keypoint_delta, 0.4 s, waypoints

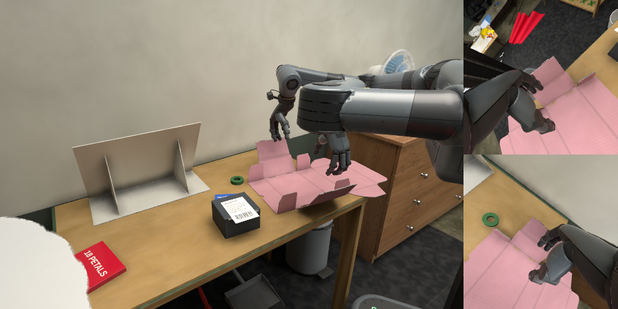R 184 407 1054, 19 92 -36, -35 40 85, 58, tips 17 12 124, 27 86 125, 6 87 124, -13 40 67. L 289 419 851, -17 90 39, -36 -43 83, 75, tips 17 -3 123, 28 -92 125, 6 -97 124, -17 -97 121. Base. Camera 592, -1 41 91, 100 3 0

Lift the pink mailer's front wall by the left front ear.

R477497488491515529510491485t500510500i498488500m500482500r500500500 L491517508504502491490490522t500491500i499510500m500509500r500508500 B500500500
